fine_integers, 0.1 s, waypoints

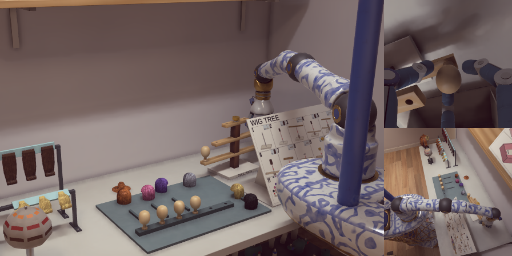R 662 -241 116, -1 -1 -100, -71 -71 1, 44, tips 0 -30 147, 26 15 147, -26 15 147. Base. Camera -735 1090 747, 78 -55 -30, -58 -82 1
66169,-24132,11581,28920,-11978,-68,4394,0,-2955,14661,2602,1508,14669,-2623,1513,14690,0,0,0

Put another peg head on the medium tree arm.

66182,-23830,16010,28920,-11978,-68,4408,0,-2966,14659,2615,1528,14664,-2635,1531,14685,1,-17,0
